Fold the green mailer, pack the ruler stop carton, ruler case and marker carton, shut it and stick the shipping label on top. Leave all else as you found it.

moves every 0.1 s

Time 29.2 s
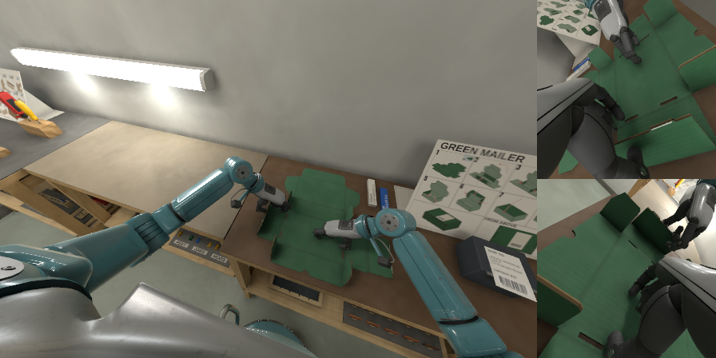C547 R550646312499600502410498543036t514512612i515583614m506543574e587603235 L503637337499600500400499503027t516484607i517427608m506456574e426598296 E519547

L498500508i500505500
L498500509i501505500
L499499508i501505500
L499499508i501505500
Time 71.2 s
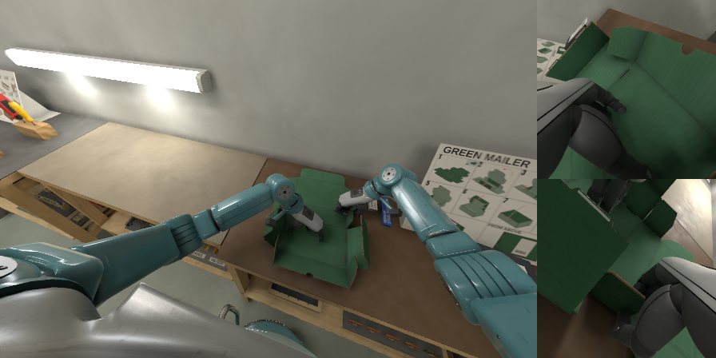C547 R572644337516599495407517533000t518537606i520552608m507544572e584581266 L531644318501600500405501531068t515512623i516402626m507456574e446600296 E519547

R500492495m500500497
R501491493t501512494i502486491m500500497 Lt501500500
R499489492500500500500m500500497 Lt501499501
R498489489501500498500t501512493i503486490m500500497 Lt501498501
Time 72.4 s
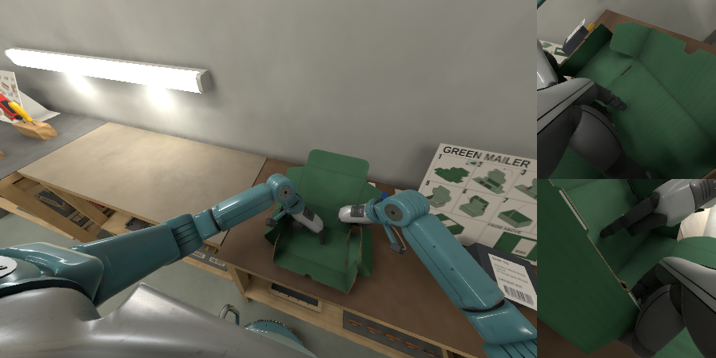C547 R569636324540588526414527543000t517536607i519551608m507544563e596596240 L531644317500600500406500533067t515509623i519398625m507456574e446600296 E519547

R493506484510500496500 L496517502502498507500i496512502
R494504492503499499500t503515491m500501499 Li494512502
R496503502494499502500 Lt502499500
R499502510487499505500 Li495512502
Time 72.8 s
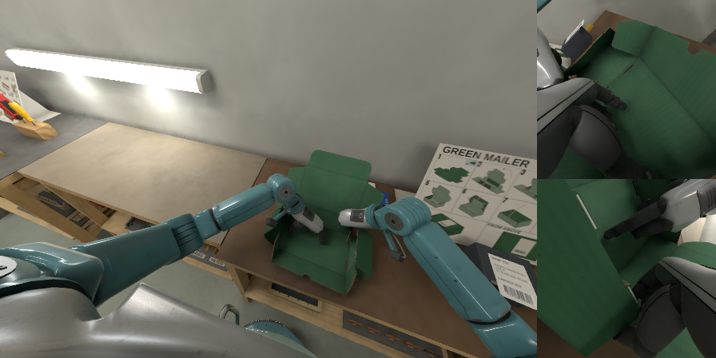C547 R569636323540588526414527543000t516535607i519550608m507545562e597597237 L531644317500600500406500533067t515509623i519398625m507456574e447600296 E519547

R501501515484499507500 L496517504
R502501518484499509500 Li494512502
R502501518486498510500
R500499512492498507500 Li494512501
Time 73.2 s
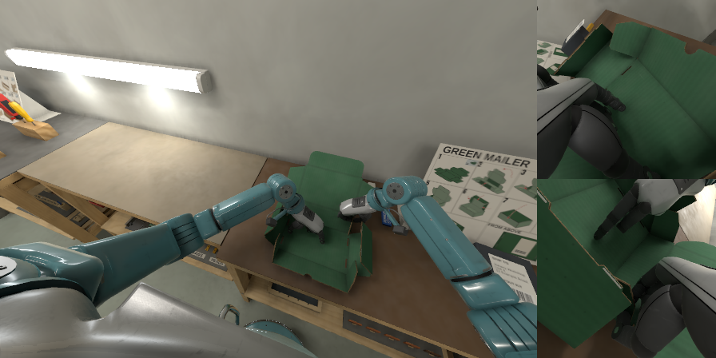C547 R571637328528596507410524536000t517535607i519550608m507545562e594591249 L531644318500600500406500533067t516509623i516398625m507456574e447600296 E519547

R499498506 Li495512501
R499498503500500500500
Li496512502
hold
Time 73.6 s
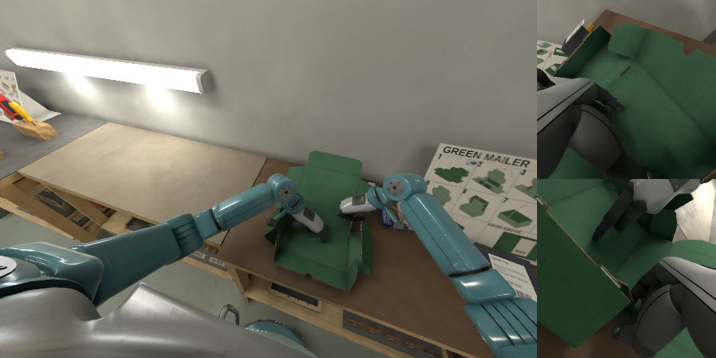C547 R570637329528596506410523536000t517536607i519550608m507545562e593590251 L531644318500600500406500533067t516509623i514398624m507456574e447600296 E519547

hold
hold
Li498512502
R501501501
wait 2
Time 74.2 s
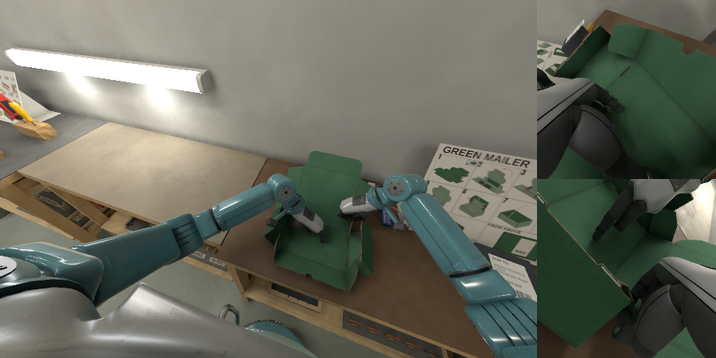C547 R571637329527596507410523536000t517536607i519550608m507545562e593591251 L531644318500600500406500533067t516509623i514399625m507456574e447600296 E519547

Lt501499500i499512502
hold
R501501501
R501501501500500500500
Li499512502
hold
Rt501510494i502492494
Rt500502499i500498499
Rt500499500i500501500 Lt500499500
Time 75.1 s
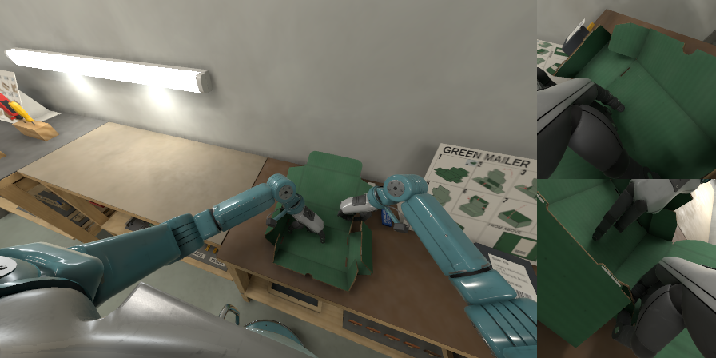C547 R571637329527596507410523537000t517536607i519550608m507545562e593591251 L531644318500600500405500533067t516509622i515398624m507456574e447600296 E519547

Rt500498500 Li499512502
Rt501498500i500502500 Li500512503
Rt501497499i500502500
Rt501494500i499509500m500499503
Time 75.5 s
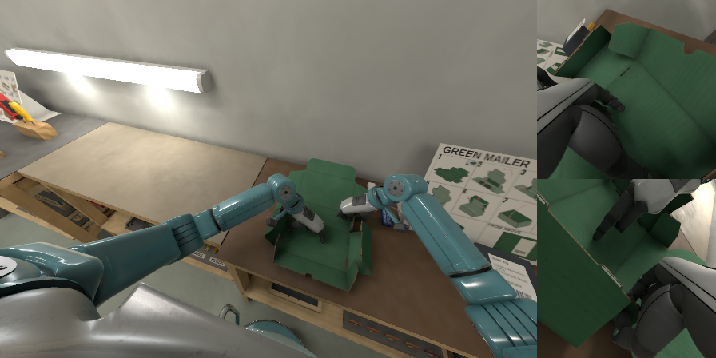C547 R571637329527596507410523536000t517533607i519552608m507545562e594591251 L531644318500600500405500532067t516509622i515398625m507456574e447600296 E519547

Rt500490500i498515500m500499506
Rt499487501i497519500m499500507
Rt498485503i497519500m500500506
Rt497485510i498518507m500500506 Lt499499500i499512502
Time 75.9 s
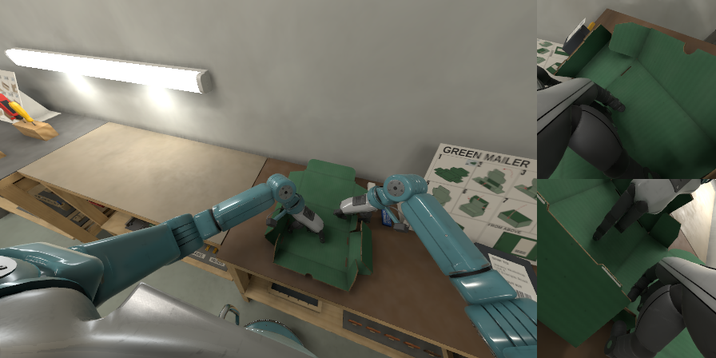C547 R571637329528596507410523536023t516519608i517571608m506544569e594591251 L531644318500600500405500532067t516509622i516398625m507456574e447600296 E519547

Rt498485515i498518515m500499505
Rt502486514i500511516
Rt503492508
Rt502499502i500502503
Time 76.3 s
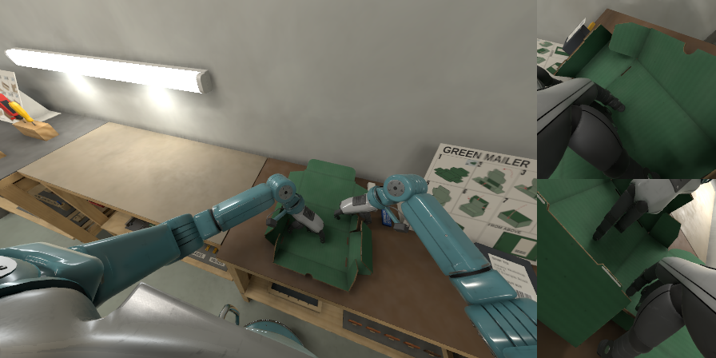C547 R571637329528596507410523536049t516502624i515589625m506543574e594591251 L531644318500600500405500532067t516509622i515398625m507456574e447600296 E519547

Rt500501501i500502501
R500499501
R500494500
R501486499t499500500
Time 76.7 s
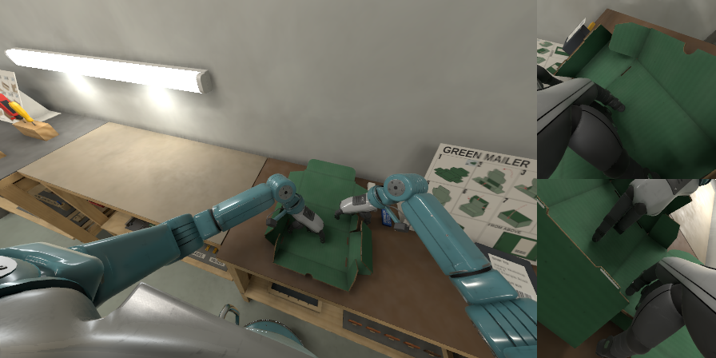C547 R570636329528596507410523536049t516503625i515591626m506543574e594590251 L531644318500600500405500532067t516509622i515398625m507456574e447600296 E519547

R501477497 Lt499498500
R500473497500502501500
R501479499501508503500
R502488501502513505500
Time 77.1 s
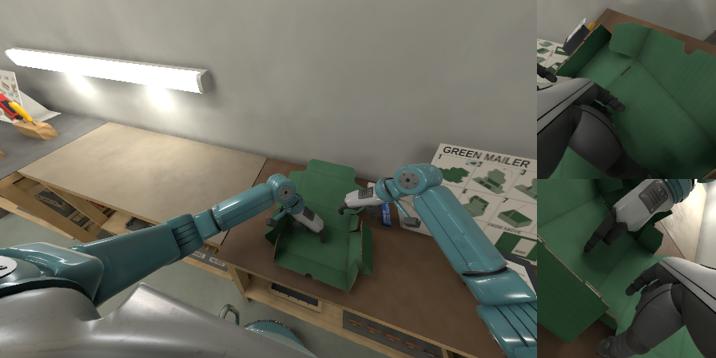C547 R570626327526596507411521541049t516503625i515591626m506543574e597589250 L531644318500600500405500532067t516509622i515398625m507456574e447600296 E519547

R502492501502516506500
R501493501502517506500 Lt498499500
R502492501503517506500
R502493500503516506500
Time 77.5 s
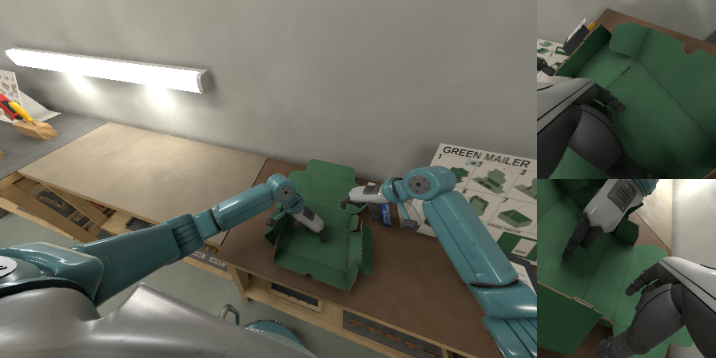C547 R570622327519598505423512562049t516503625i515591626m506543574e597591246 L531644318500600500405500532067t516509622i515398625m507456574e447600296 E519547

R501492499503516506500 Lt499499501
R501492499503516506500
R501493499503516506500
R501493498503516506500
